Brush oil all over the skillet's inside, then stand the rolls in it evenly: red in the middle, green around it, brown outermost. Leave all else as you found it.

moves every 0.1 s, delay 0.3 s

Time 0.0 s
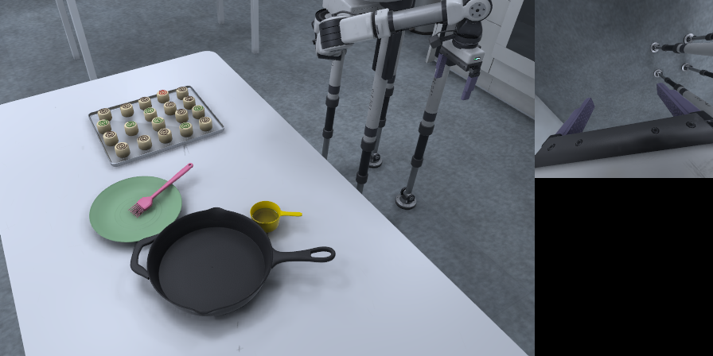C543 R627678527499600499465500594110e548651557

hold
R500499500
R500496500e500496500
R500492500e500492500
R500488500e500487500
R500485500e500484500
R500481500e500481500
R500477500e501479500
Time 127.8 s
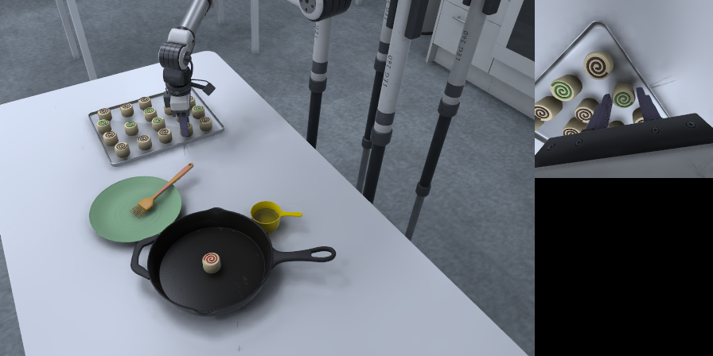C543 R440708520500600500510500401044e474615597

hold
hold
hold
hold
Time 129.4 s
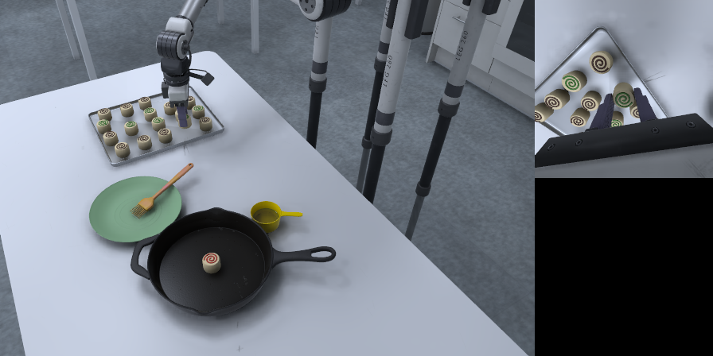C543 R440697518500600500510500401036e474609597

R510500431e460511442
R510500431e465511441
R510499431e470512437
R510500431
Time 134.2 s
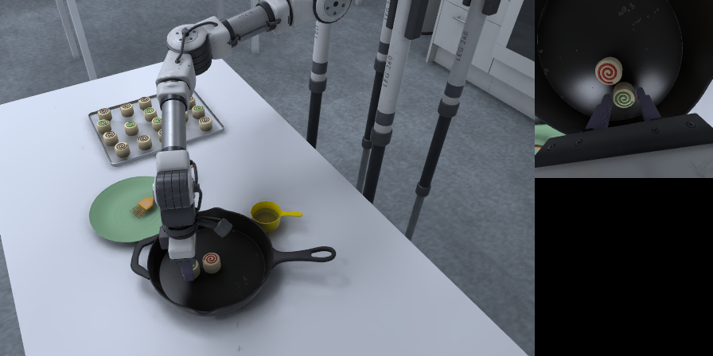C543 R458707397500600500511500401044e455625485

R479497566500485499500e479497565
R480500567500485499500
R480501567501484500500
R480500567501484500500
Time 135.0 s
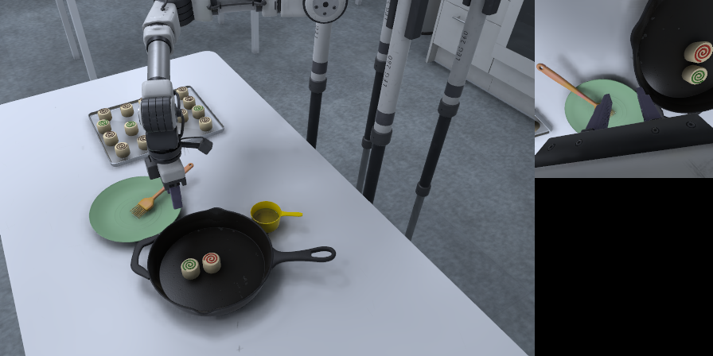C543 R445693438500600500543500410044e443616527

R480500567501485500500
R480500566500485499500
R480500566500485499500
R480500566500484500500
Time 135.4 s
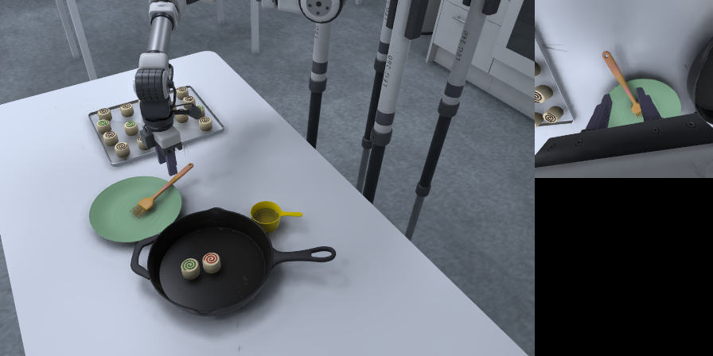C543 R437694465499600500561500421044e446612553

R480500566500484500500
R480500566501484500500
R480500566501485500500e531497540
R482507560500486500500
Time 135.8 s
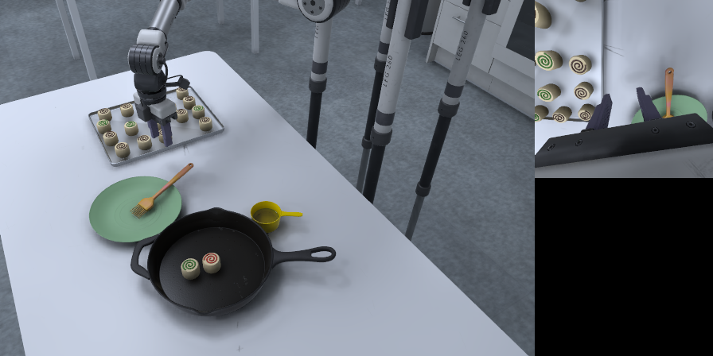C543 R429694492500600499577500436044e456609575

R484517551500488500500
R490519533500492500500
R495513515
R499506503
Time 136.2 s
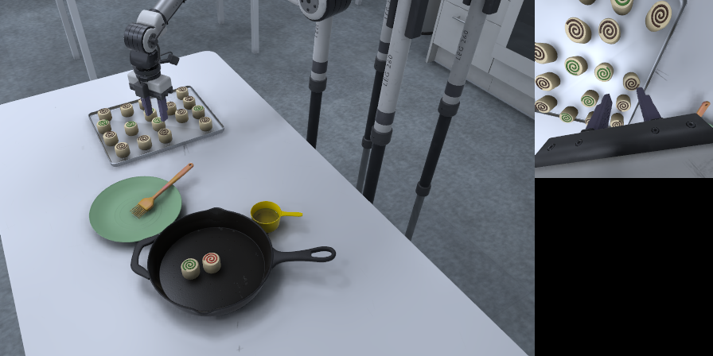C543 R421694518500600500588500453044e468608591

R500502499
hold
hold
hold
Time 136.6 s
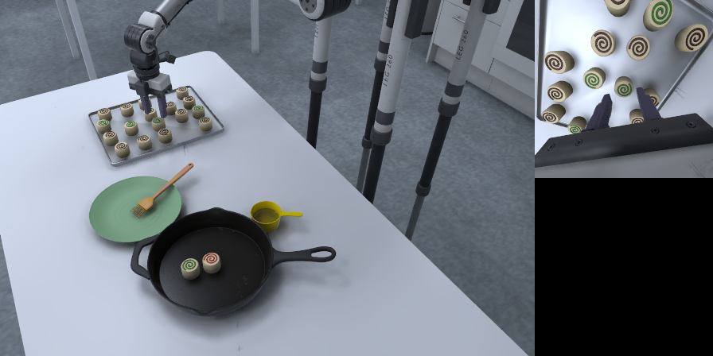C543 R419700526500600500591499459044e471611594

R500510500
R500520501
R500523501
R500517500
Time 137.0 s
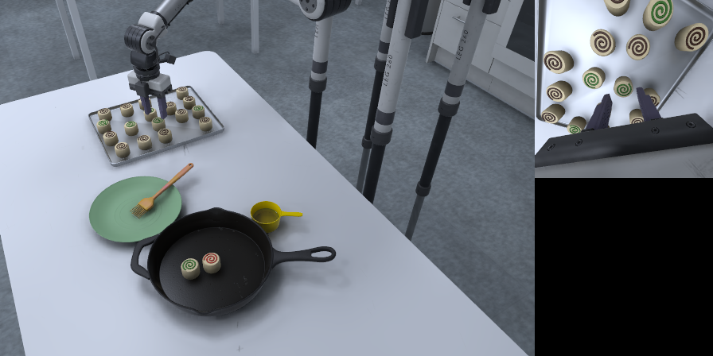C543 R419700526500600500591500459044e471611594

R500509500
hold
hold
hold
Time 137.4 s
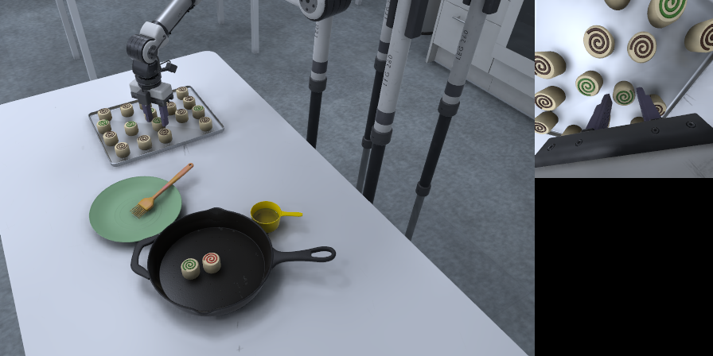C543 R419708526500600500591500459044e470615593

R500500500501500501492
hold
R500500500500500500500
hold
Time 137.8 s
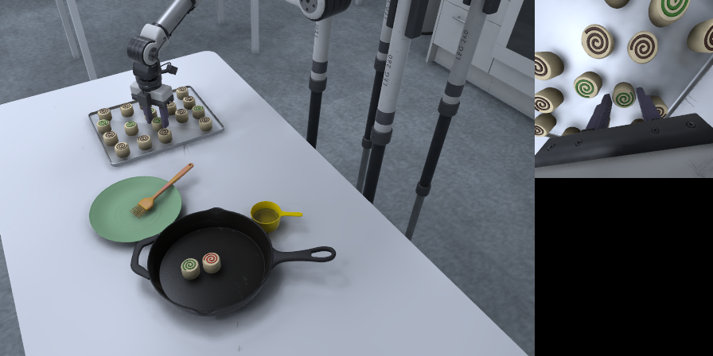C543 R419708526500600500591500459044e470615593

hold
hold
hold
hold
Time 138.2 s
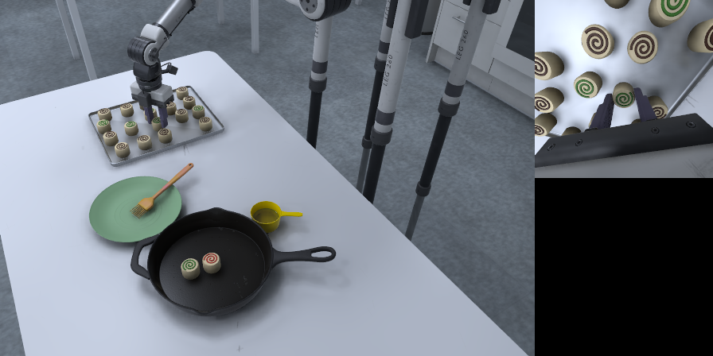C543 R419708526500600500591500459036e470615593

hold
hold
hold
R500498500
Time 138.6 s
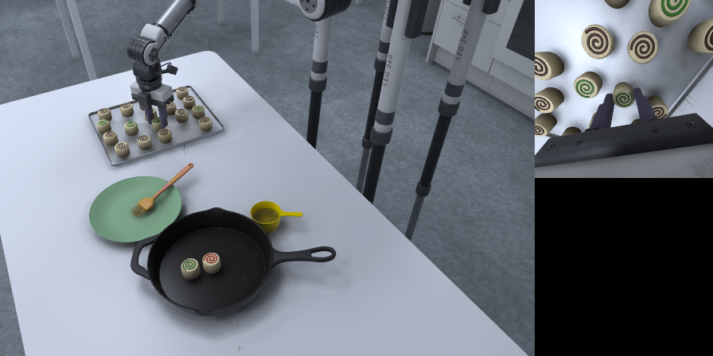C543 R419708526500600500591500459036e470615593

R500496500
R500489500
R501481499
R503464493500499500500
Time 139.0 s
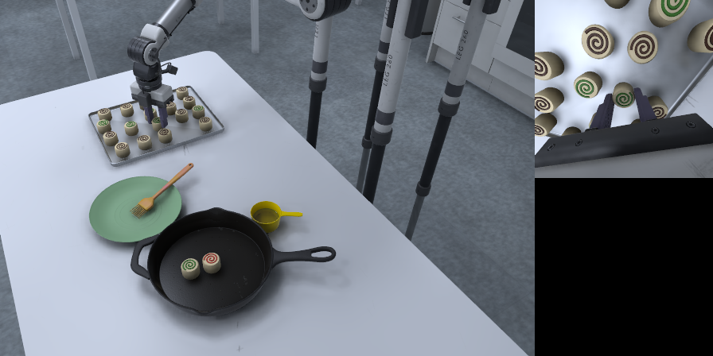C543 R419708526500600500591500459036e470615593

R506453483500498500500
R512462466500496500500
R518481449500494500500
R521495439500492499500
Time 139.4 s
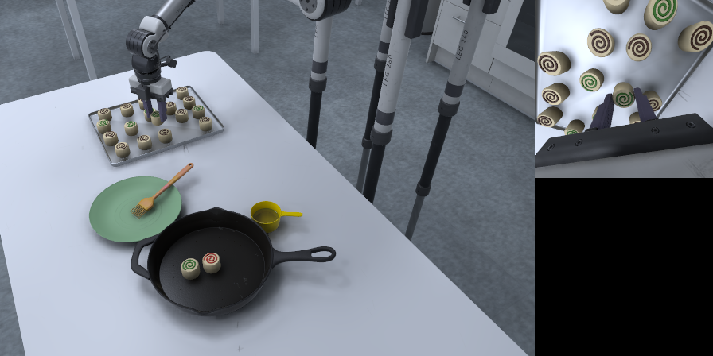C543 R419700526500600500591500460036e471610594

R521499437500492499500e470505462
R522500437500492500500e471509460
R522500437500493500500e472507456
R522500437500493500500e474504453
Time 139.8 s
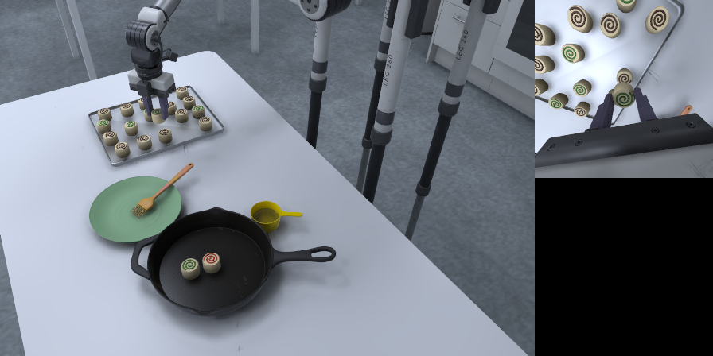C543 R425690508500600500594500467036e464605586

R522500438500492500500e476505448
R522499438500492500500
R521498437499493500500
R522500437499493500500
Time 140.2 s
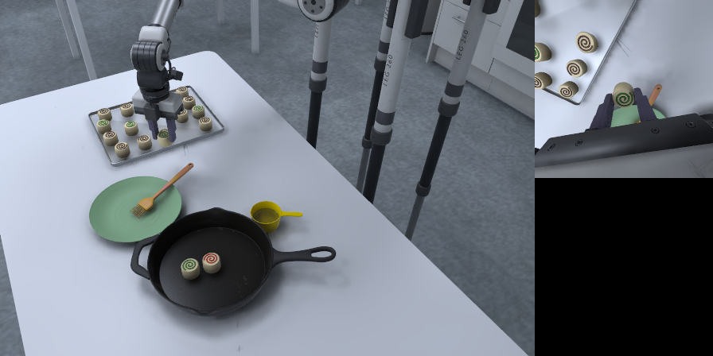C543 R434690482500600500597500477036e452607568

R521500437500492500500
R522500438500492500500
R522499438500492500500
R522499438499493500500
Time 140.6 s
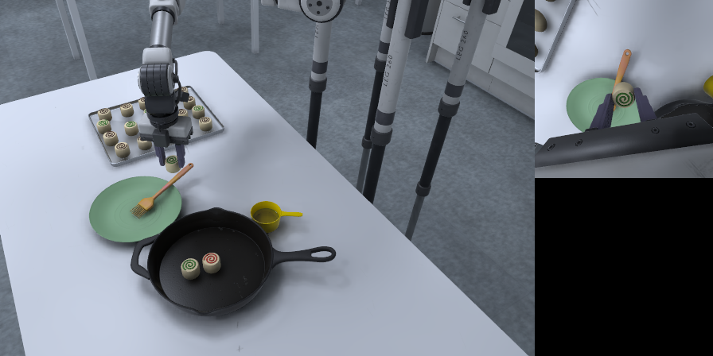C543 R443690457500600500599500487036e445609545

R522499437499493500500
R522499438499493500500
R522499438499492500500
R521500438499492500500
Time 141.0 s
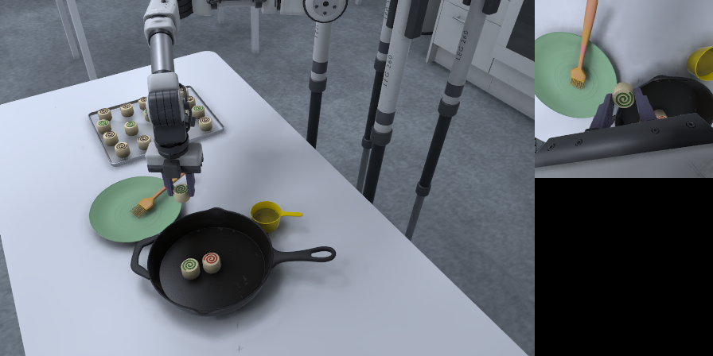C543 R452690432500600501600500498036e443611520

R521501439500493500500
R518510447500494500500
R514519459499495500500
R507519477499497501500
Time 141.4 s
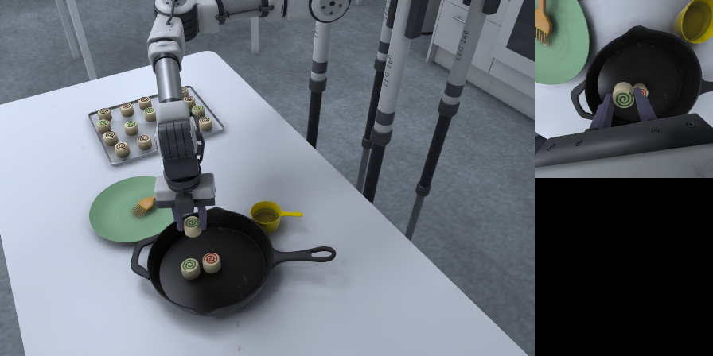C543 R461690407500600500600500509036e450614495

R501512491
hold
hold
R500500501
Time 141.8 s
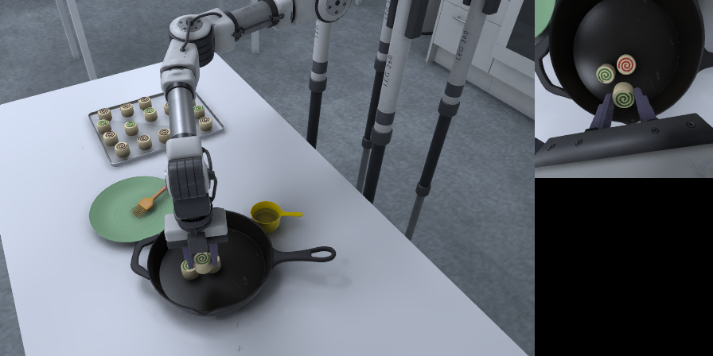C543 R467695390500600501599500516036e459618478

hold
hold
hold
R500509499
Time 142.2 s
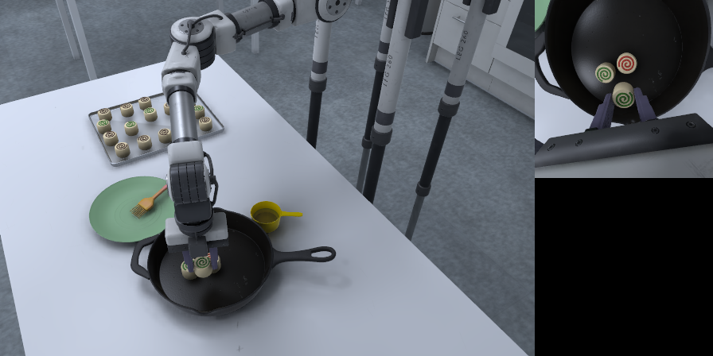C543 R467696389500600500599500516036e459619478

R501519499
R502526499
R501526500
R500520500
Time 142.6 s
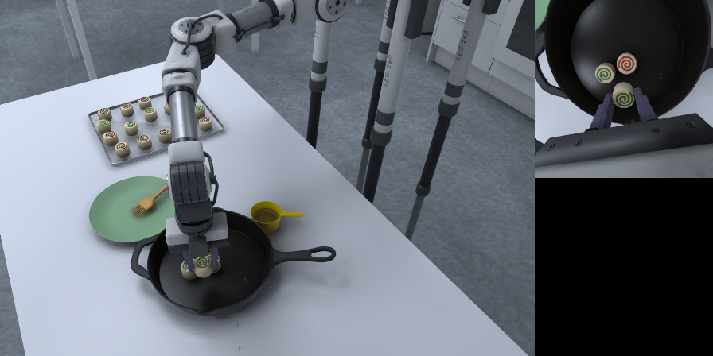C543 R467697389500600500599500516036e459619478

R500514500
R500506500
hold
hold
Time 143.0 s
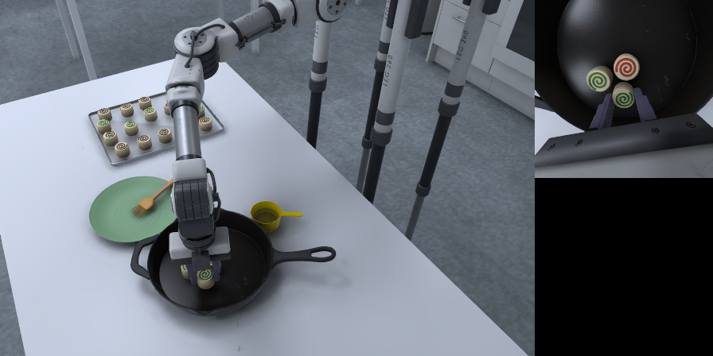C543 R467707389500600500599500516036e461625476

hold
R499500500500500500507
hold
hold
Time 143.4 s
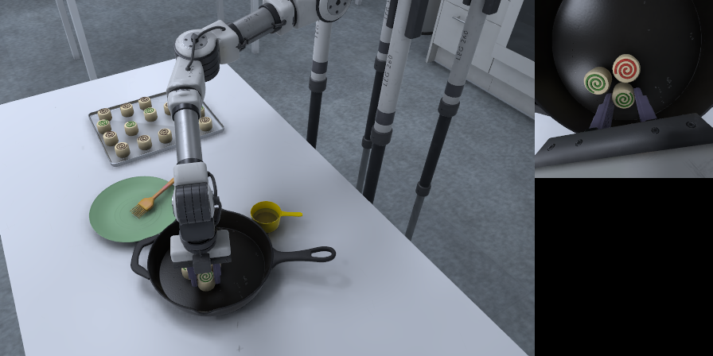C543 R467709389500600500599500516036e461625476

hold
hold
hold
hold
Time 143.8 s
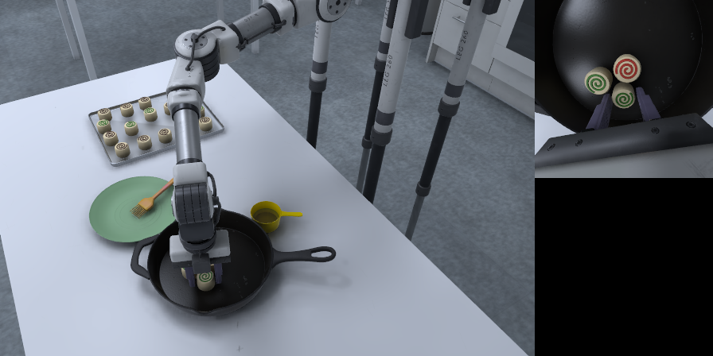C543 R467709389500600500599500516043e461625476

hold
hold
R500498500
R500485500
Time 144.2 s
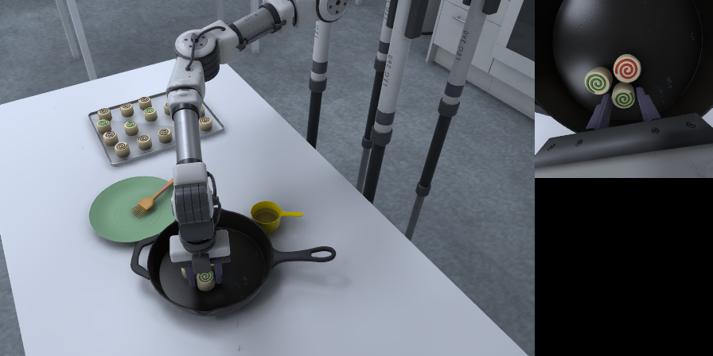C543 R467709389500600500599500516043e461625476

R499464502
R493456514500499500500
R483468535500497499500e475484539
R473485552500496499500
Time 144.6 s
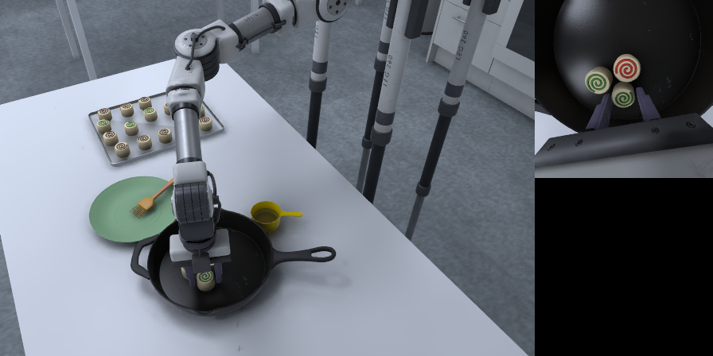C543 R467707389500600500599500516043e461624477

R469496560500496500500
R469499562500495500500
R469501562501495500500
R468501562501495500500
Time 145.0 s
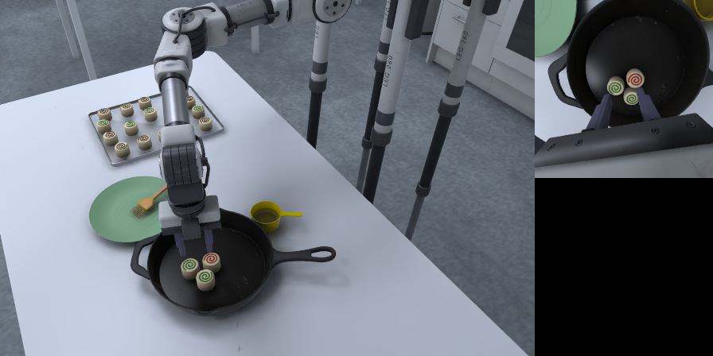C543 R461694401500600500598500519043e452617490

R468501562501495500500
R468500562500496500500
R469500561500496500500
R469500561501495500500
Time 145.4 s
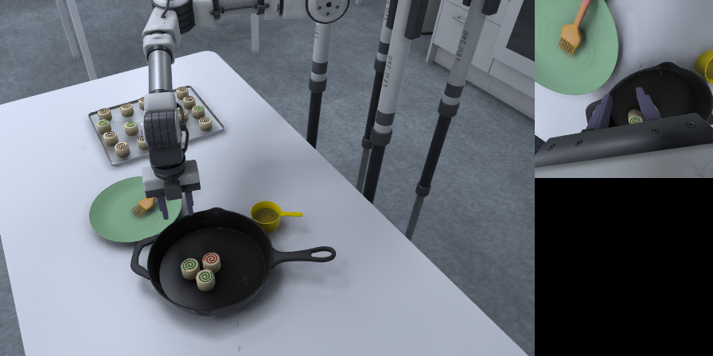C543 R448694426500600500597500525043e444615514

R469500561501495499500
R469500561500496499500
R468500562500496500500
R469500562500495500500
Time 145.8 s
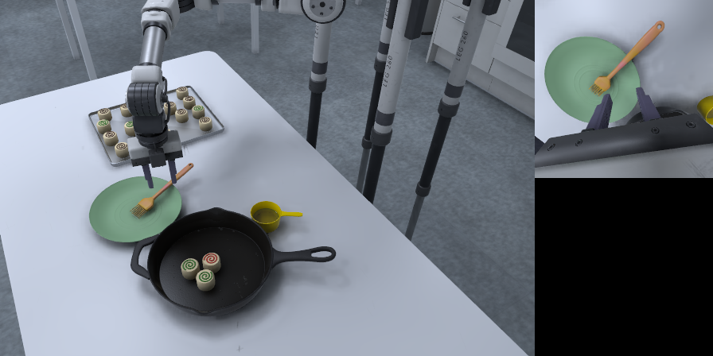C543 R436694451499600500595501532043e443612539

R469500561501495500500
R469501561500496500500
R468500561500496500500
R468500561500495500500e519502535
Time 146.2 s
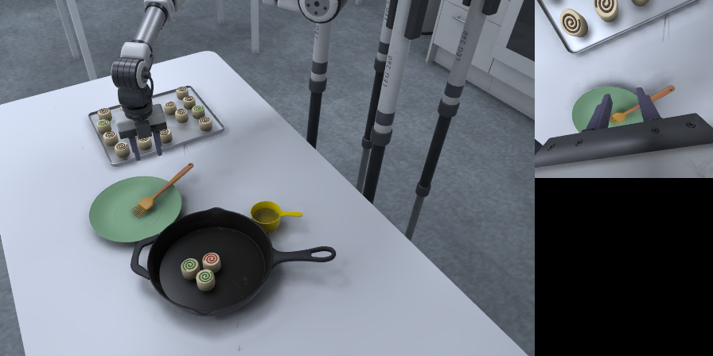C543 R423693476500600500593500538043e448610560

R469499561501495500500
R472505557500496500500
R475514549500496501500
R483519534
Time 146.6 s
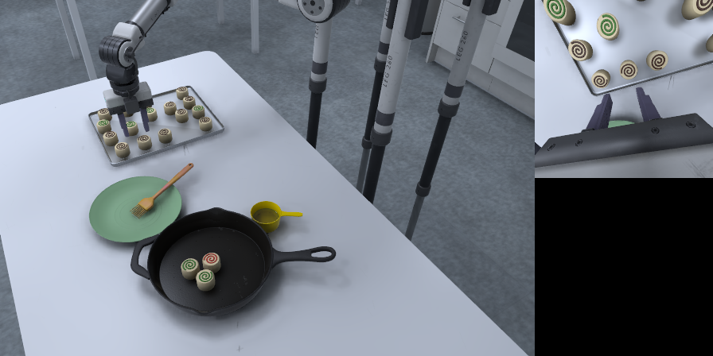C543 R410693500500600500590500544043e456609575

R491515516
R498508504
R500503499
hold
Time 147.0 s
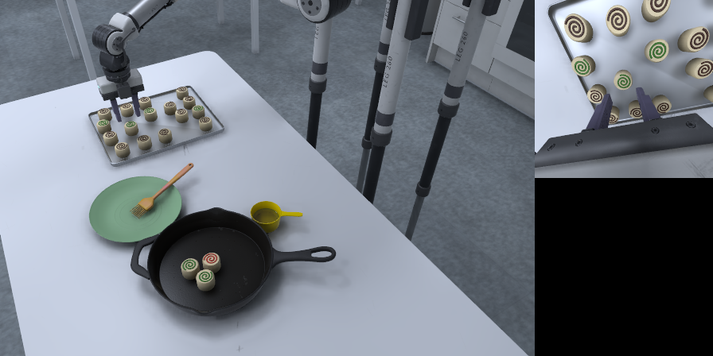C543 R400698520500600500587500548043e461612583

hold
R500511501
R500520502
R500523501
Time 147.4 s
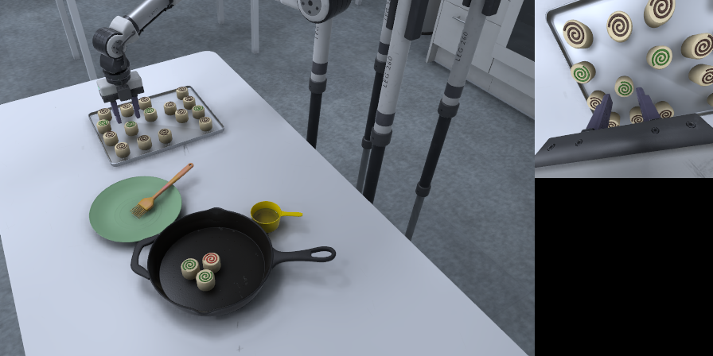C543 R400700521500600500587500548043e461613583

R500517500
R500509500
hold
R500500500
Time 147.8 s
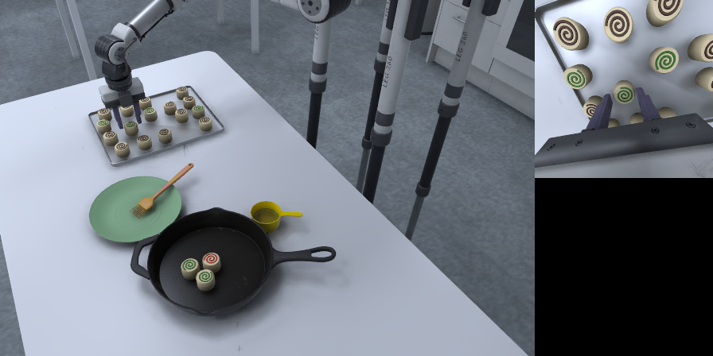C543 R400706522500600500587500548043e460617582

hold
hold
R500500500500500500493
hold
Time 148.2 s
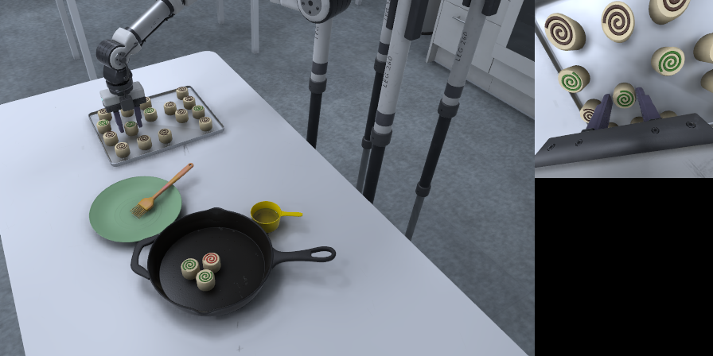C543 R400708521500600500587500548043e460618582

hold
hold
hold
hold
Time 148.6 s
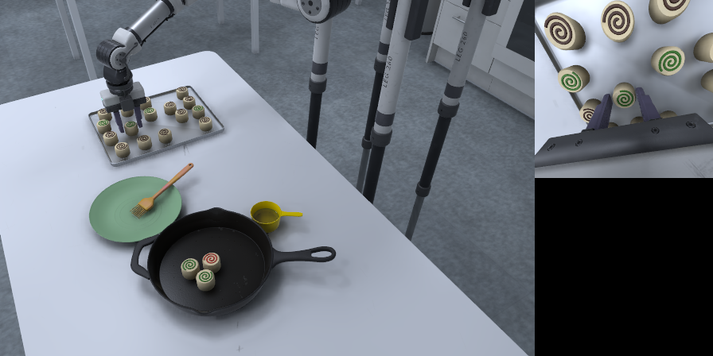C543 R400709521500600500587500548043e460618582

hold
hold
hold
hold
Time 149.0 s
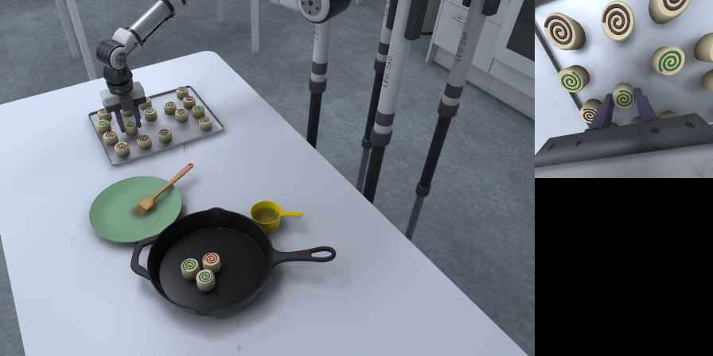C543 R400709521500600500587500548036e460618582

hold
hold
R500499500
R500498500
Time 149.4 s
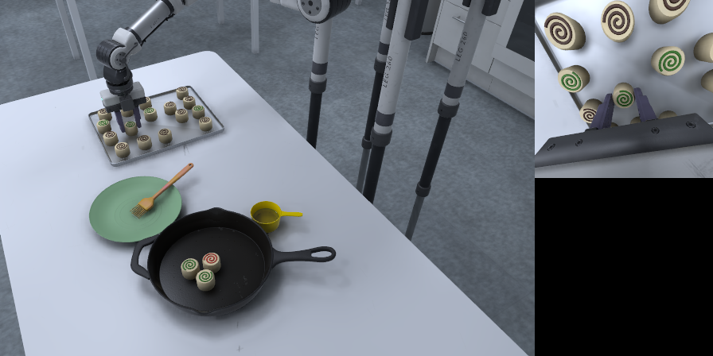C543 R400709521500600500587500548036e460618582

R500493500
R500486500
R502472497500499500500
R506455490500498500500
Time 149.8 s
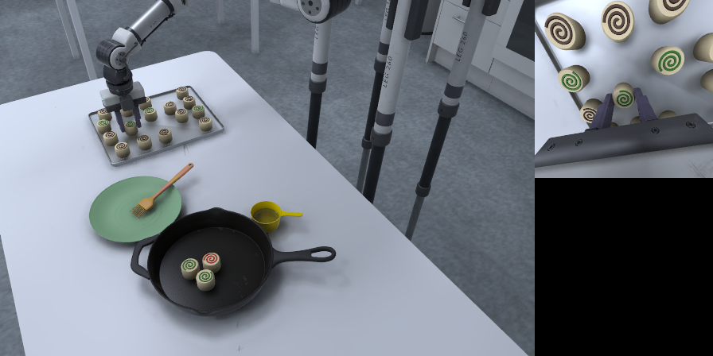C543 R400708521500600500587500548036e460618582

R514455476500496500500
R525472459500494499500
R533491446500492499500
R535498441500491499500
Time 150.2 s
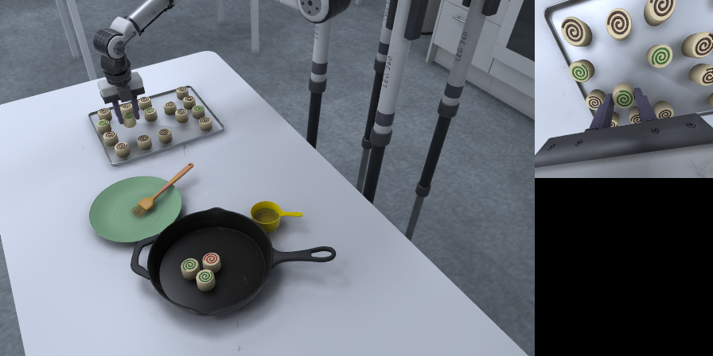C543 R401698520500600500587500550036e461612583

R535500441500491500500e482502470
R535500442500491500500e482505468
R536500441500491500500
R535500441500491500500
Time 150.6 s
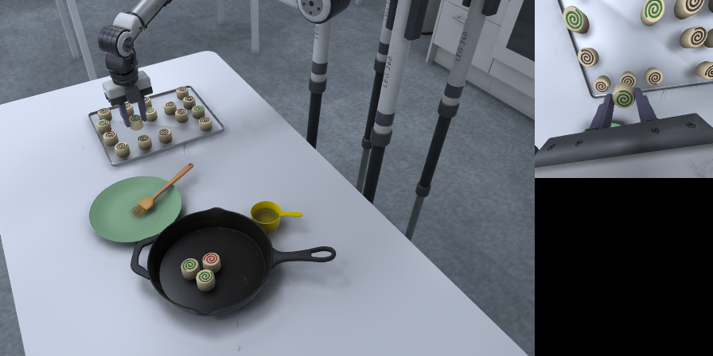C543 R412690501500600500581500558036e457607576

R536499441500491500500
R535499442500491500500
R535499442500490500500
R535500442499491499500
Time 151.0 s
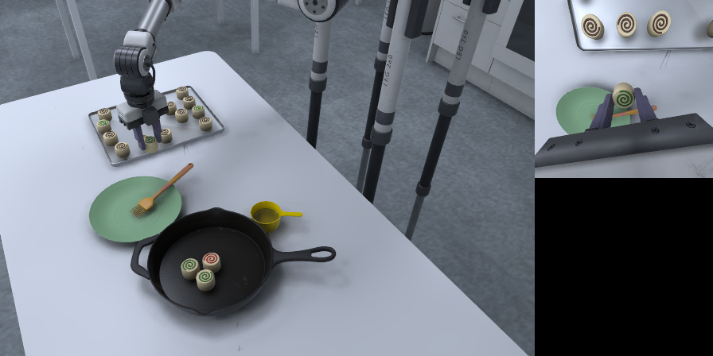C543 R426690477500600500573500568036e449608562

R536500442499491499500
R536499442500491500500
R536499441500491500500
R535499441500491500500
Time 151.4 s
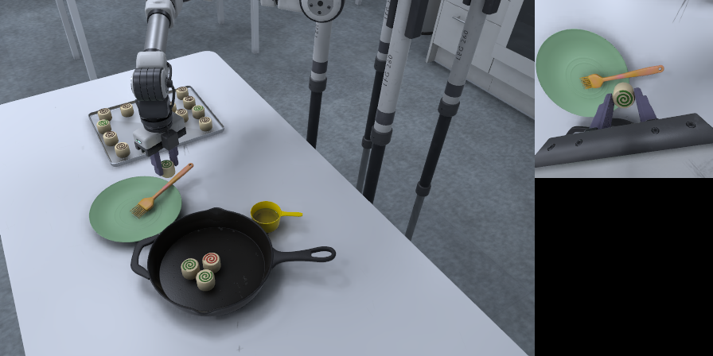C543 R441690453500600500564500577036e444609541

R535500442499491500500
R535499442499491500500
R535499442499491500500
R535499441500491500500
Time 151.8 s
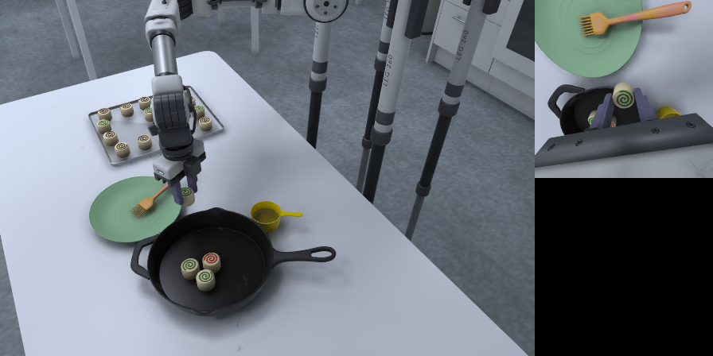C543 R455690430500600501554499584036e444611517

R533505446500491500500
R528515455499493500500
R518520470499495500500
R508516486
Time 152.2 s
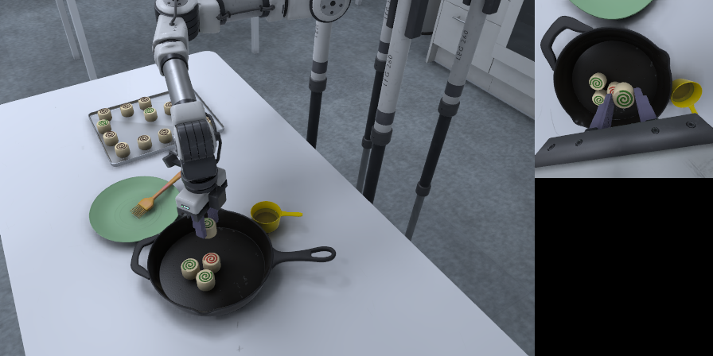C543 R469690406500600501543499590036e450613493

R501508497
hold
hold
R499500500
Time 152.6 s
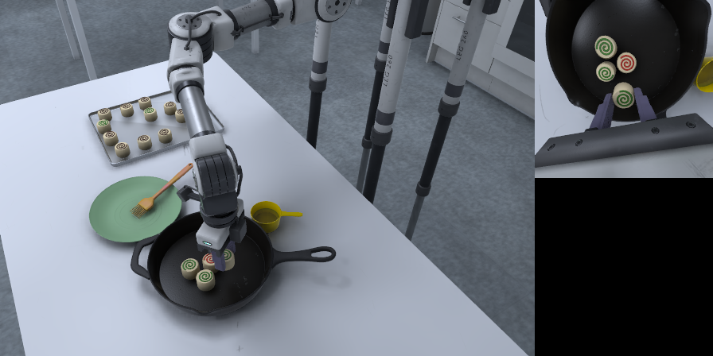C543 R478696393500600501536499593036e458617479

hold
R500501500
R500510501e500509501
R500519501
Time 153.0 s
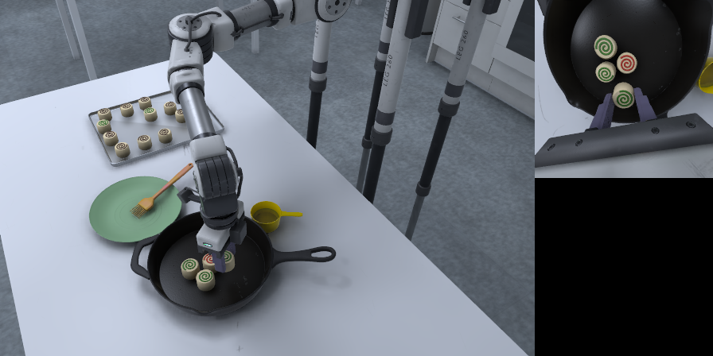C543 R478696393500600500536500593036e458618479

R500525501
R500525500
R500521501
R500514500
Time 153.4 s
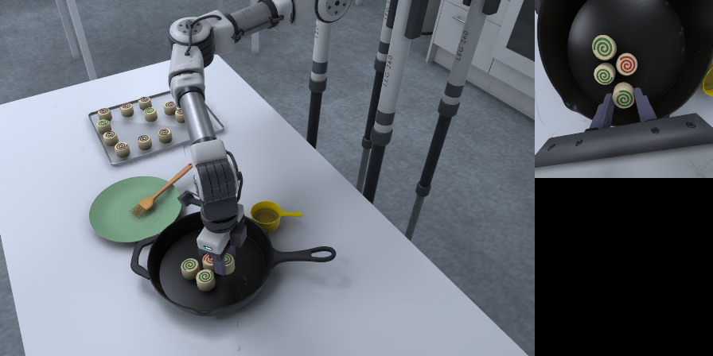C543 R478700393500600500536500593036e458621479

R500506500
hold
hold
R499501500500500500507
